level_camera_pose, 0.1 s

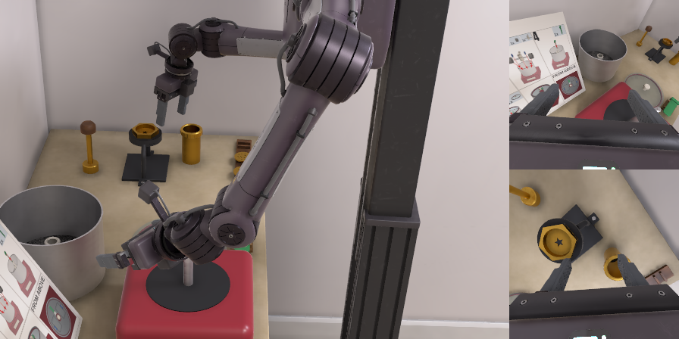R -160 998 1841, -14 99 6, 56 3 83, 73. L -166 860 1128, -57 55 61, 68 -9 72, 110. Base. Camera 1141, 3 53 85, 100 -5 0
R460750710486599506556503583073 L458715532443555561568491572110 B500500500

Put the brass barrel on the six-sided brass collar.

R469752714496600502562501579073 L459715532443555561568491572110
